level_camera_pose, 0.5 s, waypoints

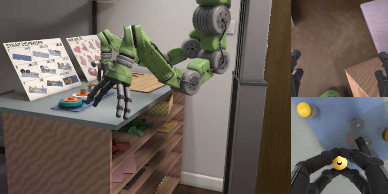R -198 399 1808, 0 100 0, -69 0 72, 0, tips 19 -6 146, 18 6 146, -18 7 146, -18 -5 146. L -119 316 1100, -33 91 -26, -75 -8 66, 126, tips 18 74 147, 18 -74 147, -18 -74 147, -18 74 147. Base. Camera 449, 1 24 97, 100 -3 0
R450600702500600500431500572000t500500500i500500500m500500500r500500500 L470579525467591474425492566126t500500500i500500500m500500500r500500500 B500500500

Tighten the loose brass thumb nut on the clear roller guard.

R450600702500600500456500590018t499490500i500512501m500509500r500484500
